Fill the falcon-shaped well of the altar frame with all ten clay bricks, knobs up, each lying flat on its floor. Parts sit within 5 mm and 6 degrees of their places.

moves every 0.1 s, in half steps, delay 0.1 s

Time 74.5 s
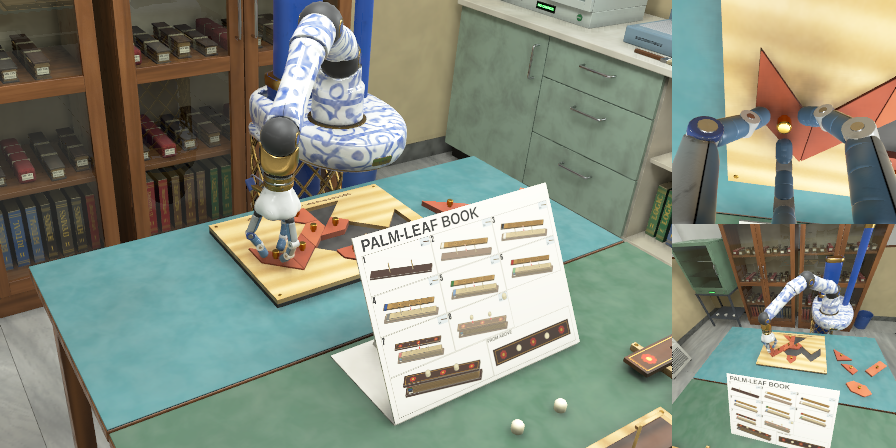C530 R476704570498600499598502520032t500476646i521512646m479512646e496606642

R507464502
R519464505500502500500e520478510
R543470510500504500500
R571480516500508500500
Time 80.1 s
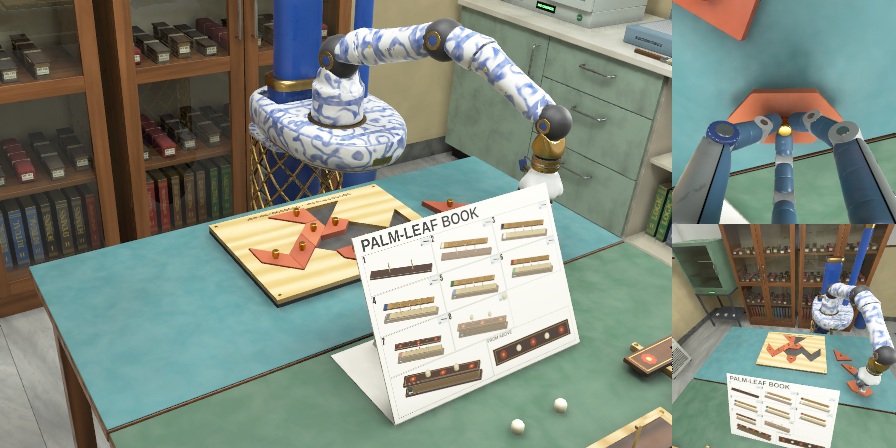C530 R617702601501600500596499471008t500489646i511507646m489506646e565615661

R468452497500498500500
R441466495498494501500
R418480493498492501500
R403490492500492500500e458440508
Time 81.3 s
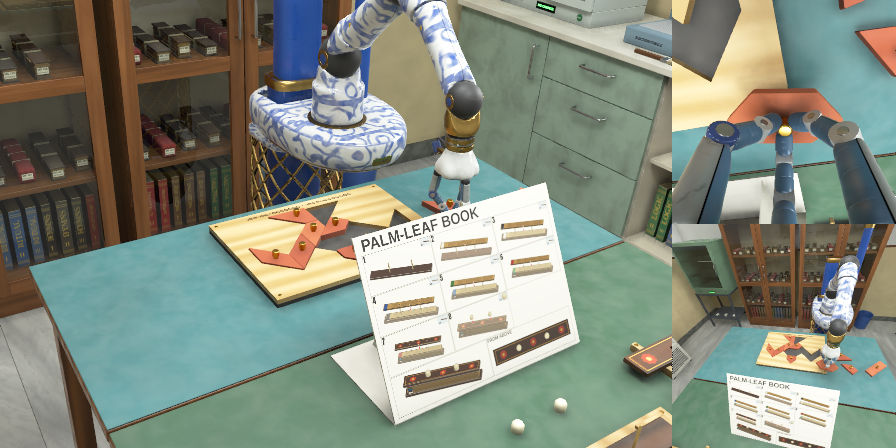C530 R567693596502600498599498485008t500489646i511507646m489506646e540588663

R393498489498490501500
R393498489498492501500i477488484m523489485
R393498489500492500500
R394498491500490500500
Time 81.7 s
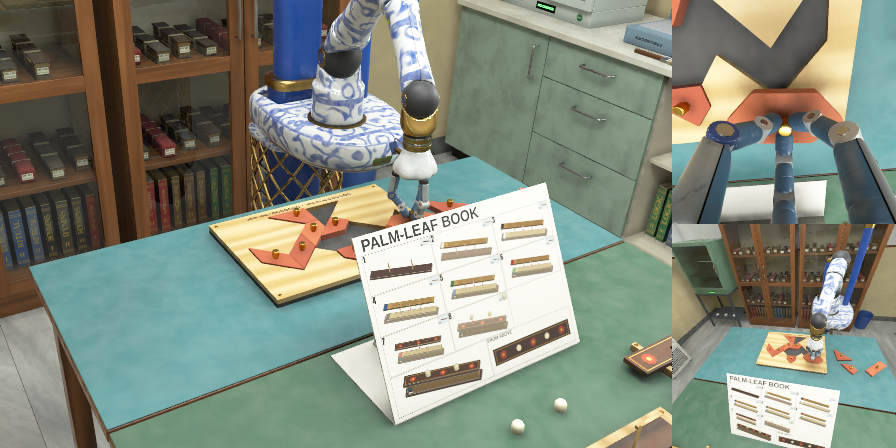C530 R545694594502600497600498492008t500489646i511507646m489506646e529584662

R394500491498490501500
R399504490498492501500
R404510491500492500500
R421516493500494500500
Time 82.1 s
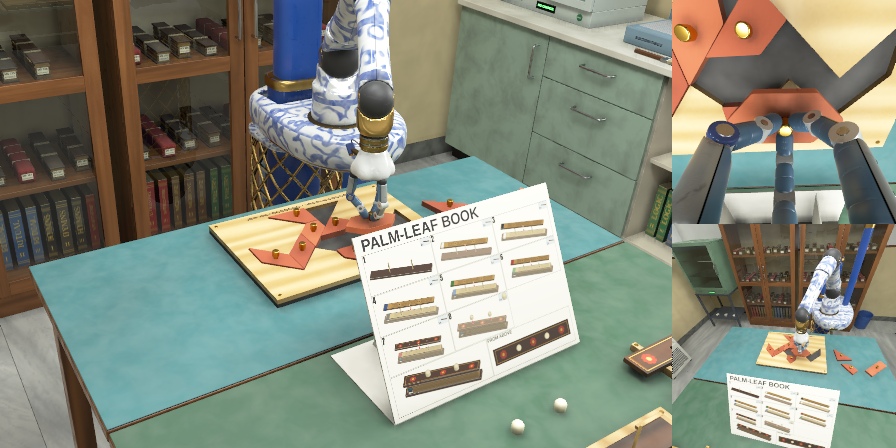C530 R520694592503600497600497499008t500489646i511507646m489507646e515583660

R442520494498496501500e480510488
R470520498e494510489
R489520499e498508491
R497516500500500500500e498506491
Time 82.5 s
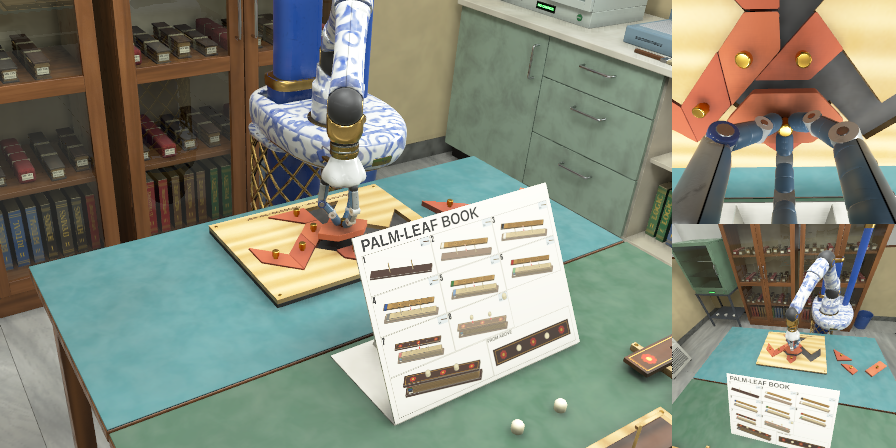C530 R510698591503600496600497502008t500489646i511507646m489507646e513584658

R500510500e501504494
R501504502
hold
R500498500
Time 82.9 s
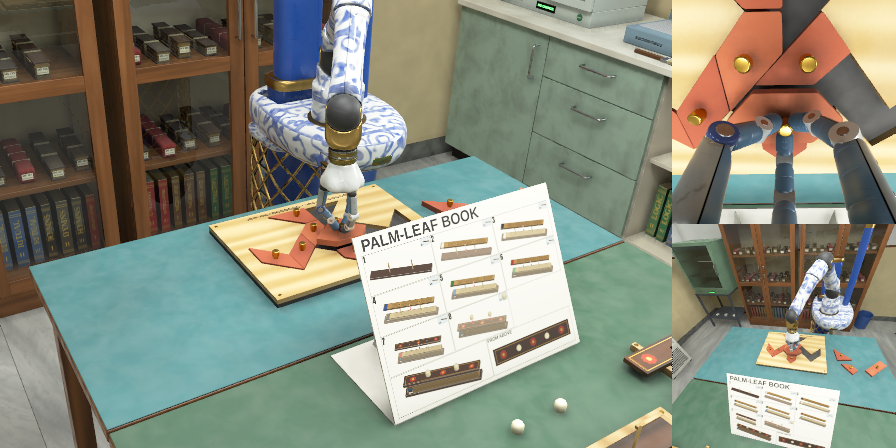C530 R510701591503600496600497502008t500489646i511507646m489507646e513585657

hold
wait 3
R499500498502500499500
hold
R499502498
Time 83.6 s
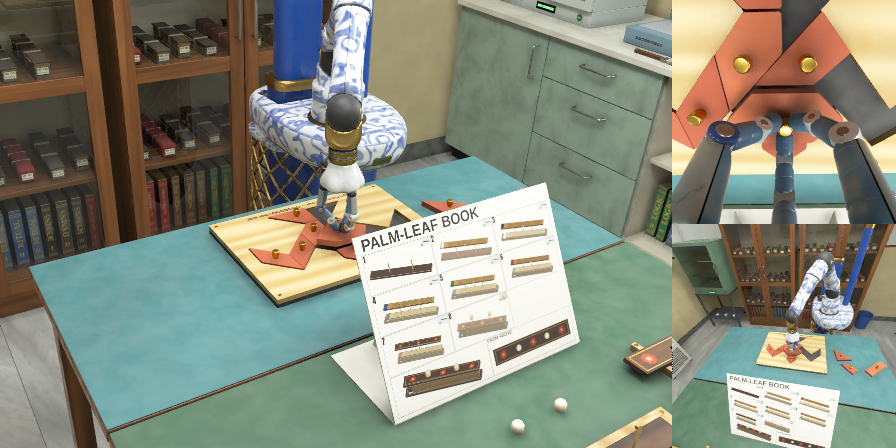C530 R510701591503600497600497502008t500489646i511507646m489507646e512586657

R498504501
R500504503
R498504504m523490485
R498504501
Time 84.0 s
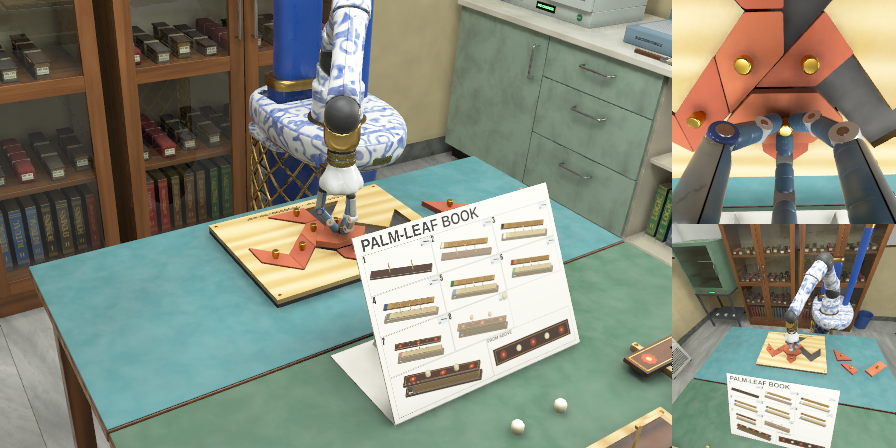C530 R509702591503600497600497502008t500489646i511507646m489507646e512586656

R498506501
R500506500
R500504500501500502500
R500506497504500502500
